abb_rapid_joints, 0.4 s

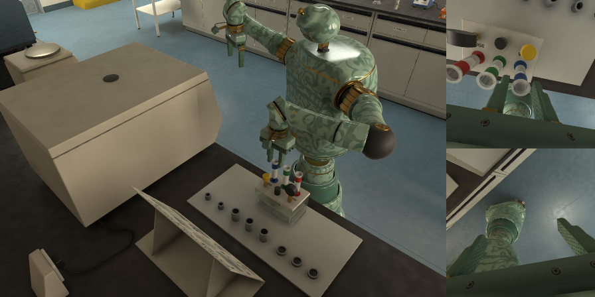R joints 129 58 -79 122 -111 144 -164, 329 -248 361, 0 0 -100, 0 -100 0, 110. L joints 124 60 -107 124 138 -107 120, 394 258 207, 0 0 -100, 41 -91 0, 35. Torso joints 320. Base. Camera 850 1004 990, -26 -72 -64, -93 36 -3
T_ROB_R: MoveAbsJ [128.7,58.3,-78.8,122.4,-111.2,144.2,-164.5], vmax, fine, tool0;
T_ROB_R: g_MoveTo 110.0;
T_ROB_L: MoveAbsJ [123.6,60.1,-106.7,124.4,137.6,-106.8,120.4], vmax, fine, tool0;
T_ROB_L: g_MoveTo 34.6;
Set_torso [319.6];
Set_base [0.0,0.0,0.0];

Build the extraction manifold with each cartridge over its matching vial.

T_ROB_R: MoveAbsJ [128.6,58.3,-78.8,122.5,-111.2,144.2,-164.4], vmax, fine, tool0;
T_ROB_L: MoveAbsJ [134.7,60.4,-106.2,123.8,151.7,-115.1,124.0], vmax, fine, tool0;
T_ROB_L: g_MoveTo 71.8;
